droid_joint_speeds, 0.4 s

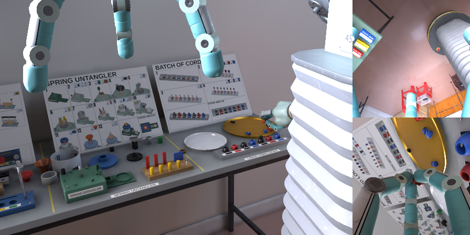R joints -46 -10 43 120 -24 -39 -46, 41 -571 88, 24 -87 -44, 72 46 -52, 5, tips 0 -6 146, 11 6 146, -11 6 146. L joints 122 37 -109 80 -105 118 -90, 538 261 496, 0 0 -100, 0 -100 0, 142, tips 0 82 147, 71 -41 147, -71 -41 147. Torso joints 471. Base. Camera 536 581 553, -12 -93 -34, -99 15 -5

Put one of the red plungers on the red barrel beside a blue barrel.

[-0.10, -0.01, -0.43, -0.22, -1.53, -0.22, 0.16, 1.00, 0.000, 0.000, 0.000, 0.000, 0.000, 0.000, 0.000, 0.000, 0.000, 0.00, 0.00, 0.00, 0.00, 0.00, 0.00, 0.00, 0.00, 0.000, 0.000, 0.000, 0.000, 0.000, 0.000, 0.000, 0.000, 0.000, -0.001, 0.000, 0.000, 0.000]
